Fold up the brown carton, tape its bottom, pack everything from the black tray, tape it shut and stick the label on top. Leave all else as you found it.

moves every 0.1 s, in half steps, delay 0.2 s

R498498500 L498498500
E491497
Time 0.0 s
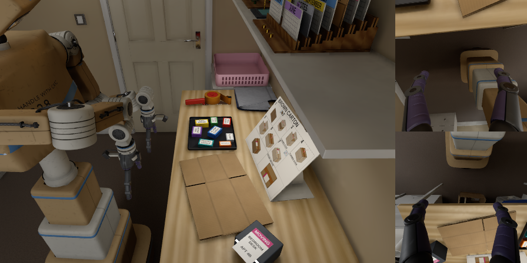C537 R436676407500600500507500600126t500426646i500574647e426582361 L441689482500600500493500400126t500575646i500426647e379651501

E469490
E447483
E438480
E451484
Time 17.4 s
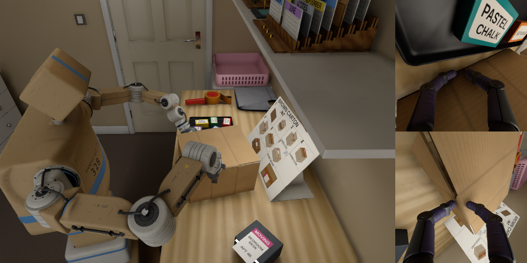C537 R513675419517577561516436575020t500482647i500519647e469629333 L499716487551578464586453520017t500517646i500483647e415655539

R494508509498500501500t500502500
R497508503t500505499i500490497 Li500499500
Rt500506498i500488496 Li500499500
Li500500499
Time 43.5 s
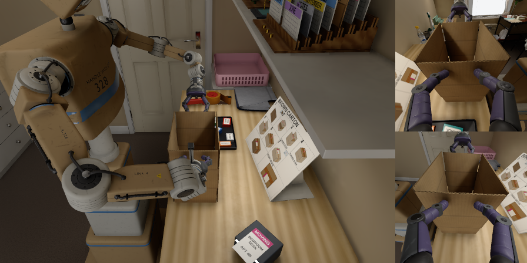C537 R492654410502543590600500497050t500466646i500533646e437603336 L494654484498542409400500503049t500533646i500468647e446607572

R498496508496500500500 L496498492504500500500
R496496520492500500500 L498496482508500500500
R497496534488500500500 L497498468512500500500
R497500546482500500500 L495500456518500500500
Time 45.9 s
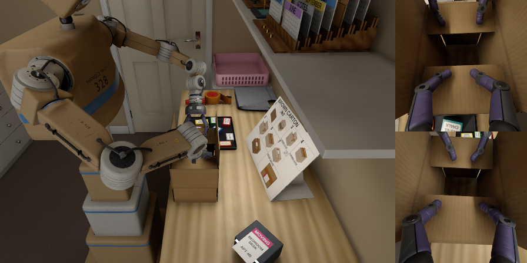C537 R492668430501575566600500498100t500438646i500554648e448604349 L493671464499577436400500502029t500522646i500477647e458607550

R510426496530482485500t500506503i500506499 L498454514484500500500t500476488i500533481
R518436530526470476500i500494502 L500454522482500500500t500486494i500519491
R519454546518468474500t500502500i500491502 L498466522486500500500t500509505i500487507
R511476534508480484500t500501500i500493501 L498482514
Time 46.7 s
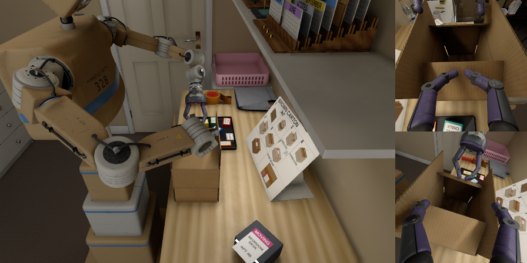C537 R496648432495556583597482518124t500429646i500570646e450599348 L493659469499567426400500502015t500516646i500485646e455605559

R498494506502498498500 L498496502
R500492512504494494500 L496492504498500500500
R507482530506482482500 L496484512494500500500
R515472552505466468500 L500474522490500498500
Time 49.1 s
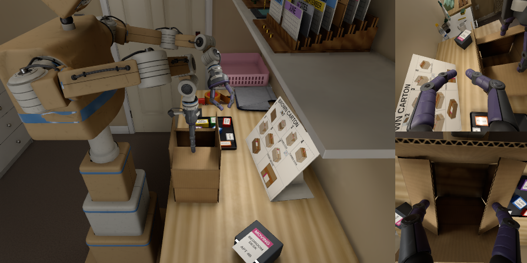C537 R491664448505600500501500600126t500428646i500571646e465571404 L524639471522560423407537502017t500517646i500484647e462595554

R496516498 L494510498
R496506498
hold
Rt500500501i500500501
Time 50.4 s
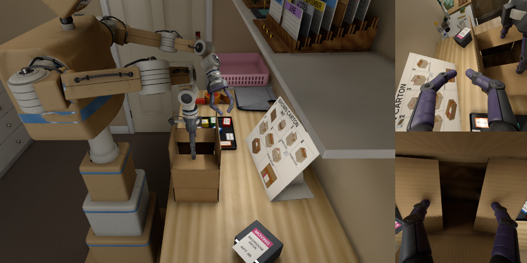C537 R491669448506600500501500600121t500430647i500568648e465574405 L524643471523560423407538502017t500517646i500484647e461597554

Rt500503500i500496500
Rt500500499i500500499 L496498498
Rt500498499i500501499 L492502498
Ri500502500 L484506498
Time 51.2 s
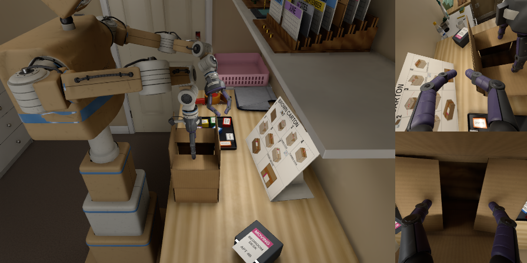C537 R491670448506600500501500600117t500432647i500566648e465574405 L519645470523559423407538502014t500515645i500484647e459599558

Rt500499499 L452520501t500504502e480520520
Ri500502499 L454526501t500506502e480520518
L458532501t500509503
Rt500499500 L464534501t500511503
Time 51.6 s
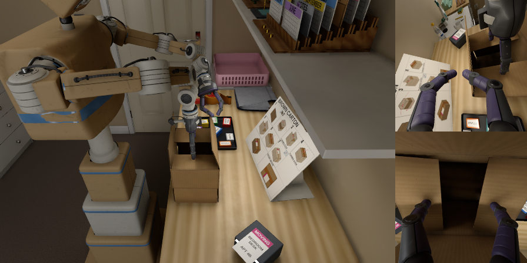C537 R491669448506600500501500600120t500431646i500567647e465574405 L511647470523559423408538501010t500510644i500484647e455602563

L474530500t500511504
L484518500t500509503
Ri500502500 L490510498t500507502
hold
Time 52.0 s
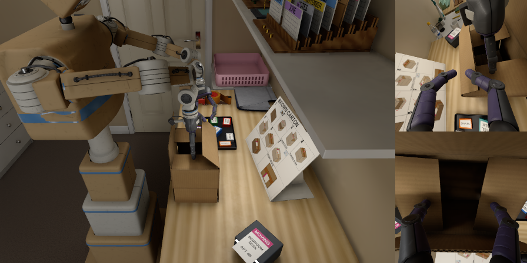C537 R491669448506600500501500600120t500430646i500567647e465575405 L506652471523559423407538502017t500518647i500484647e452605565

Lt500504501
Lt500503501
R496496496t500507501i500493501
R496480496t500517502i500477503 Lt500502501
R494456496t500529503i500459502 Lt500502500
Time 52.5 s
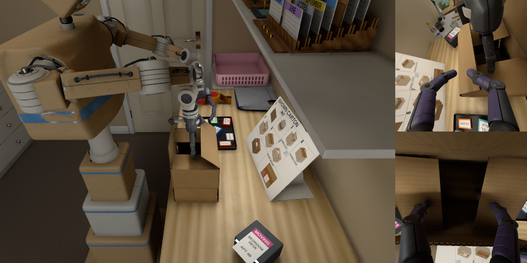C537 R491669448506600500501500600121t500430646i500568647e465574405 L506653471523559423407538502019t500519647i500484647e452605565

R490424496t500531501i500453498 Lt500501500
R486402490502502502500t500524498i500463494e498434480
R486396486506502504500t500529490i500466484e495426468
R490424486506502504500t500480498i500513500 Lt500501500
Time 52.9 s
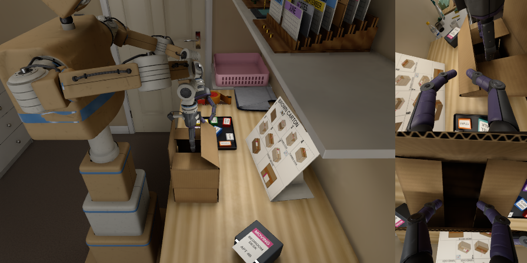C537 R490658447506600500501500600047t500462649i500526649e465565401 L506653471523559423407538502018t500518646i500484647e452605565

R494462492t500483500 L496502498
R496490496t500494501i500522505
Rt500509500i500510501 Lt500502501
Rt500507500
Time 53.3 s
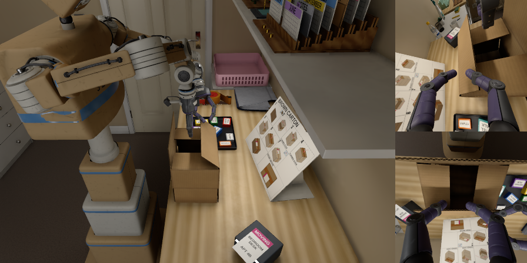C537 R489646445504600503502497600054t500459646i500529647e465558397 L505653471523559423407538502016t500516646i500484647e452605565

Ri500502500 L498496498
hold
L496498498
Lt500503501
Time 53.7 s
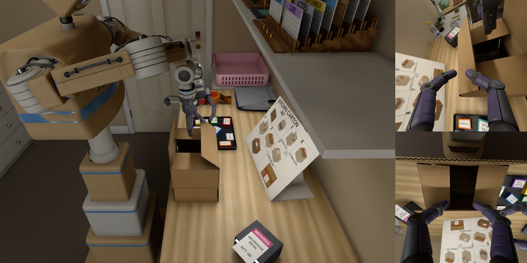C537 R489646445504600503503497600050t500466646i500533647e465558397 L506652471523559423407538502016t500516646i500484647e452605565

hold
hold
R496490496 L496506498
R498482494506502502500e498486488 L496512500
R508478490522510512500 L494520500504498504500
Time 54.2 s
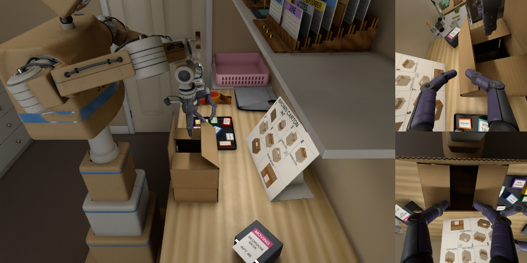C537 R489646445504600503503497600050t500466646i500533646e465558397 L506652471523559423407538502016t500516646i500484647e452605565

R520480488540518523500 L492528498508498510500t500503501
R526488490553524535500 L496540496512496520500
R528496496557526543500 L502550498516496528500
R522496504555530547500 L508548498519496534500
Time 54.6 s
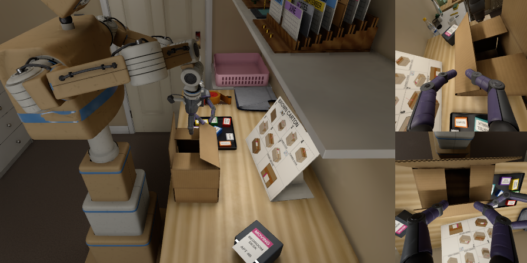C537 R492642445491596528516474595050t500466646i500533646e466561383 L505658471519564426405530502015t500515646i500484647e453606562

R514492510551532549500 L512544498519496534500t500505502
R506490516547536553500 L508532500516498526500
R500490518543538555500 L504520500510498516500
R494492518541542555500
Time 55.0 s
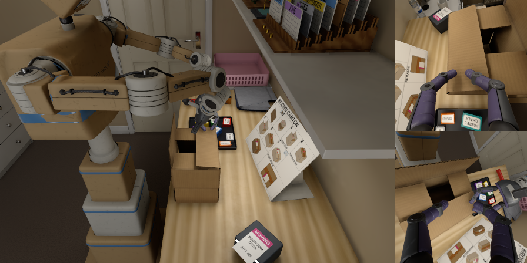C537 R496641447471571564550455574050t500466646i500533646e466575376 L507666471505575434400508502017t500517646i500484647e461602550

R490492516537542553500
R480496510535546557500
R470498505529546558500 Lt500502501
R454500489519546558500e421610415
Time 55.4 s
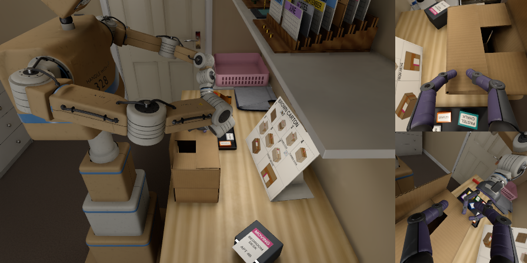C537 R494639451473539588585467541050t500466646i500533646e462593368 L507667471503576435400505502017t500518647i500484647e462601547

R436500477507542558500 Lt500501500
R415496463493534556500
R401492456481522556500
R391488454469510553500 Lt500501501
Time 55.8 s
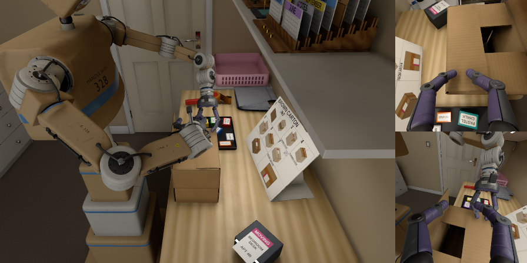C537 R483638447488526596599504511050t500466646i500533646e443613350 L507667470503576435400505502017t500517646i500484647e462601547

R393488458463500549500
R403496462463496543500
R421506467469494535500
R450514479478494524500 Lt500501501
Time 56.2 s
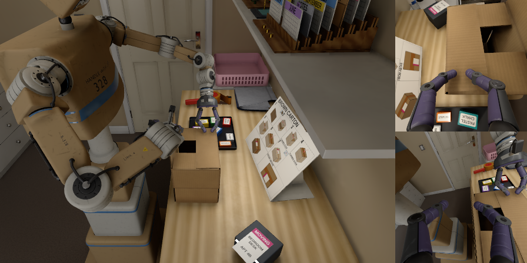C537 R462637437481543588592539501050t500466646i500533646e434611339 L507667470503576435400505502017t500517646i500484647e462601547

R476518490488494512500
R490512498
hold
hold
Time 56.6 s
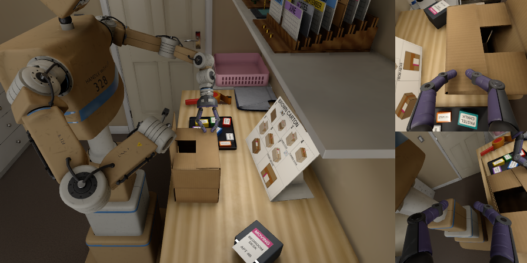C537 R455641434473550583587549499050t500466646i500533646e434609339 L507667470503576435400505502016t500517646i500484647e462601547

R498496502500500500500
hold
R498498500
R504502500
R512506502
R524510502
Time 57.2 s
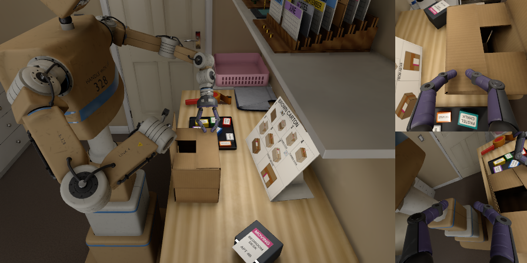C537 R455641434473550583587549499050t500466646i500533646e435609339 L507667470503576435400505502016t500516646i500484647e462601547

R536512499
R544512499
R546518501
R546526501i500506501 Lt500503501
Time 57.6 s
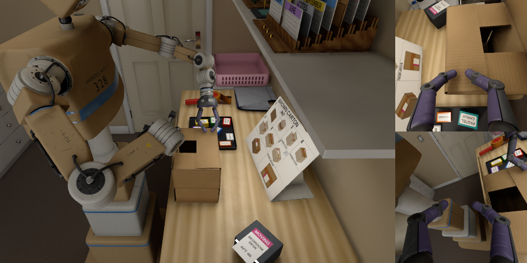C537 R463643434473549583587549499045t500466646i500528646e439609342 L507667470503576435400505502015t500515646i500484647e462601547

R542534501i500509501
R536540499498500500500i500510501 Lt500504502
R530544499496500494500i500510501
R522548500494498486500i500509501 Lt500504502
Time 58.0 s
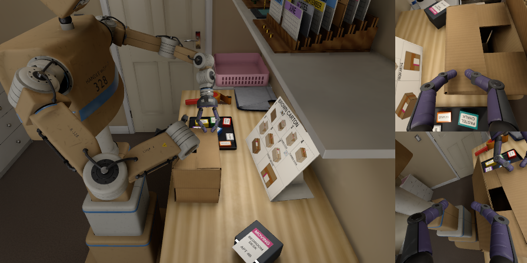C537 R472649434473550582588548499047t500466646i500529646e445608348 L507667470503576435400505502015t500515646i500484647e462601547

R514548498492498478500i500508501 Lt500505501
R506550500492498474500
R502548500492498472500i500507500
R498536500492498478500e492504494 Lt500505502
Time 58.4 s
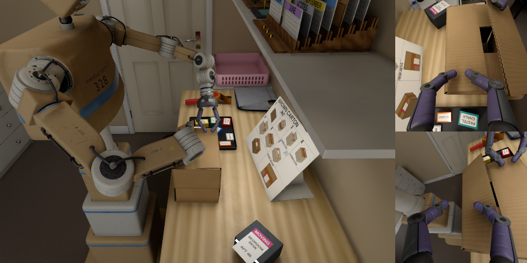C537 R476660434480557580594535499051t500466646i500534647e445610350 L508667470503576435400505501016t500516646i500484647e462601547

R498526500494500486500
R498514498
hold
hold
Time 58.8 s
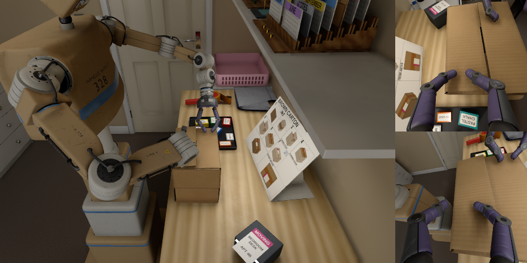C537 R476665434486562578597524499050t500466646i500533646e443610348 L507667470503576435400505501016t500517646i500484647e462601547

R496488498500502508500t500494500i500513501 L496488502t500511502i500494500
R492468498502502516500t500490500i500519500 L496468504t500525501i500482500
R486438498506504526500i500520500 L500438512t500528499i500482500
R482414502509504532500i500518499 L504416526t500524498
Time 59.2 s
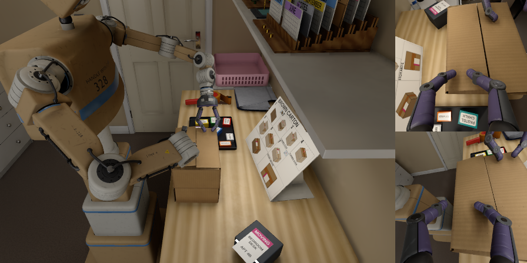C537 R476662434483560578596528499060t500461646i500538647e444610348 L508664471503576435400505501032t500526647i500478647e462600548

R486414510510504520500 L511422548494496496500t500514498
R496424518512506502500i500506499 L513446568484488492500t500505499
R519450532510510478500i500501500 L511490584472476486500t500491501e436534599
R541470541505514458500i500493501 L512522592464464481500t500487501
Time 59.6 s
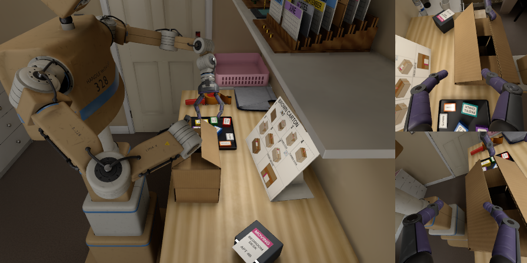C537 R474646435479552583592540498081t500456646i500554646e444607346 L510650479508573432400508497068t500550645i500465647e460595558

R559484543497516450500i500490501 L503538590462454479500
R565488539487518452500i500491500 L497542586462446481500t500495500
R554488527483516466500i500494500 L491538576464440485500t500498500
R536490515486512480500 L487534568468438489500
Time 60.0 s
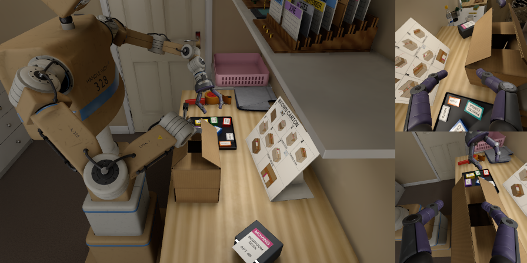C537 R487642444505557582599509487073t500456646i500546647e444608348 L513656497539552424408516463056t500537646i500465647e437609578

R518492504490508490500 L483532560474434490500
L479530558476432492500e410546504
L475528556478432492500
L473530556482430492500
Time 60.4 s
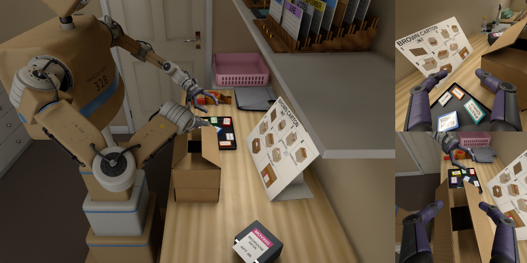C537 R492641446515562577598500481071t500456646i500543647e447607350 L511662511573535441435510425055t500536646i500465647e416618583

L469528557486430490500
L463528557488430490500
L453526555490430488500
L449522549494434486500
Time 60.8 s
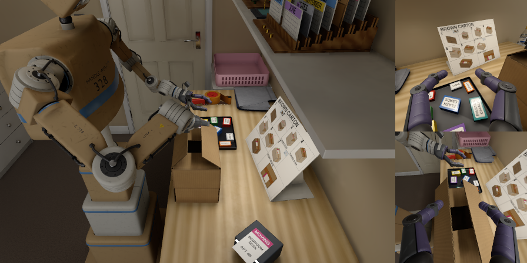C537 R492641446515562577598500481071t500456646i500543647e447607350 L505667524594525478477502403055t500536646i500465647e400631575

L455514535500450490500
L466508521502466494500e481530438
L482504510500482496500
L494502502500492498500
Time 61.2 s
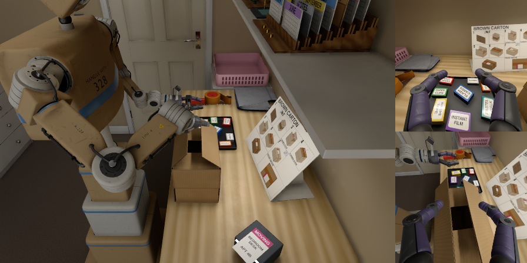C537 R492641445515562577598500481071t500456646i500543647e447607351 L497670533598518512512500401055t500536646i500465647e390640559

R498498502
hold
hold
hold
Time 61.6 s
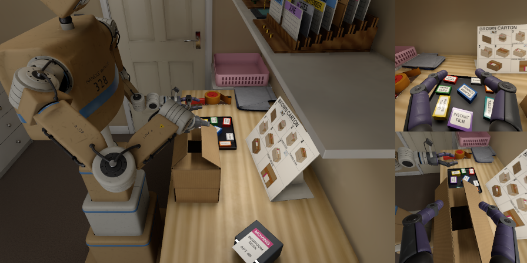C537 R492641446515562577598500481071t500456646i500543647e447607351 L496671534597517516516500401055t500536646i500465647e390641557

L498498500
L500498502
hold
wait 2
B500502500
